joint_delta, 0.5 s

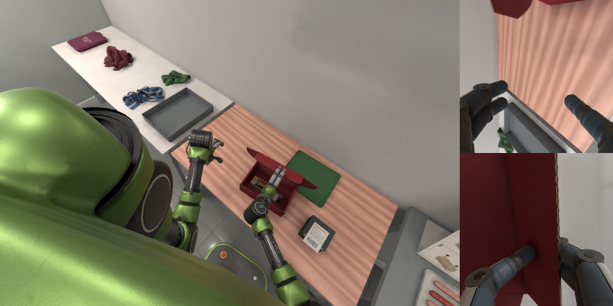R joints -51 -2 85 -62 -54 80, 537 48 275, 97 -4 22, -22 1 97, 2, tips 0 -10 144, 12 9 146, -12 9 146. L joints 23 -7 118 -4 -108 -25, 476 369 251, 66 6 -75, -75 7 -66, 70, tips 0 44 145, 12 -43 146, -12 -43 146. Torso joints 812. Base. Camera 90 39 1005, 46 30 -84, 54 -84 0

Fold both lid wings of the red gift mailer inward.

R502531367347542668498t500507497i500494498m500494498 L500501499500500500501t500500500i500500500m500500500 B500500500
